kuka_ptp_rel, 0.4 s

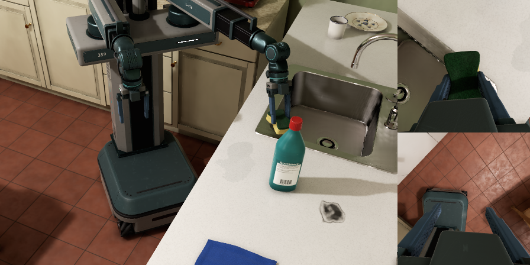R joints 0 6 17 0 -90 0, 472 -172 957, 0 0 -100, -1 -100 0, 79. L joints 15 73 76 8 -67 -18, 678 308 977, 41 -2 -91, -3 -100 1, 45. Torso joints 706. Camera 1739 -471 1971, -70 31 -64, 37 93 4

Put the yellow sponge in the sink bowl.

L: PTP_REL {A1 11.12, A2 19.3, A3 19.2, A4 8.85, A5 -9.36, A6 -32.48}
L: GRIP(43.8)
